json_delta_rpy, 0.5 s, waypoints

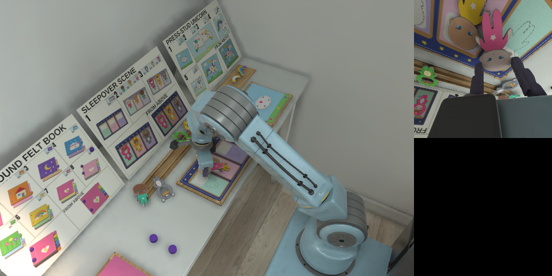R 525 -95 816, 2 1 -100, -67 74 0, 46. Camera 112 568 1751, 35 -60 -72, -87 -50 -1

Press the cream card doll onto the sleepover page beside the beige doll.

{"arm": {"position": {"x": -9.5, "y": 6.7, "z": -11.8}, "rotation": {"roll": 1.8, "pitch": -1.4, "yaw": -36.5}, "grip": 0.55}}
